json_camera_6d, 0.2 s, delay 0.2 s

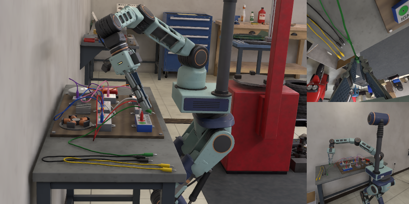R -28 6 1480, 43 90 4, 28 -17 95, 11. Base. Camera 548, 5 -97 -25
{"arm": {"position": [-0.028, 0.006, 1.480], "rotation": [-0.861, 0.393, 0.323, 0.279, -0.168, 0.946], "gripper": 0.011}, "base": [0.000, 0.000, 0.000]}

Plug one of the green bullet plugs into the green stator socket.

{"arm": {"position": [-0.058, -0.026, 1.524], "rotation": [-0.969, 0.137, 0.204, 0.183, -0.151, 0.971], "gripper": 0.000}, "base": [0.000, 0.000, 0.000]}
